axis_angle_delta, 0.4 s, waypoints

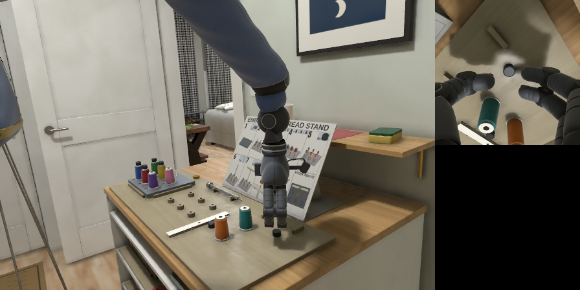R 765 -494 53, -2 0 -100, -60 -80 1, 35, tips 0 -29 159, 15 28 160, -15 28 160. Camera 344 -1099 422, 40 89 -21, 90 -42 -8

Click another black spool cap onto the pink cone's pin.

position: -0.1 -0.2 -3.6; rotation: 0.03 -1.00 -0.08 0.6; gripper: 3.4; thumb: 0.0 0.0 0.0; index: 0.0 0.0 0.0
